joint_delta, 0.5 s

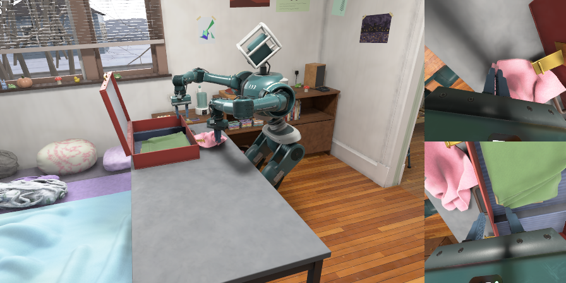R joints 103 28 -92 87 -79 95 -30, 494 -110 163, 0 -1 -100, 100 0 0, 44. L joints 100 35 -103 124 93 -80 -49, 341 95 62, 0 0 -100, 67 -74 0, 4. Torso joints 287. Base. Camera 742 1424 666, -24 -88 -40, -96 29 -5

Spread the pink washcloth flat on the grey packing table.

R501500500500500501500500 L516636480545495493338496 B500500500
